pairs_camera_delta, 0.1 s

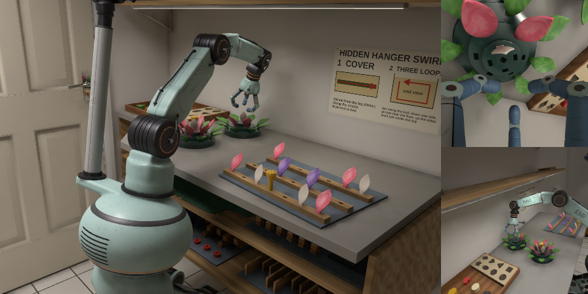R 100 -176 1750, -25 79 56, -71 -54 45, 44, tips 0 -31 132, 26 15 132, -26 15 132. Base. Camera 499, 2 -95 -32

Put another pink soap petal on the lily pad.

position x=+15 y=-1 z=-50 rotation rx=-3.5 ry=+13.6 rz=+6.3 grip=+2 thumb thumb_x=+0 thumb_y=-1 thumb_z=+0 index index_x=+1 index_y=+1 index_z=+0 middle middle_x=-1 middle_y=+1 middle_z=+1 | base forward=+0 left=+0 turn_left=+0.0
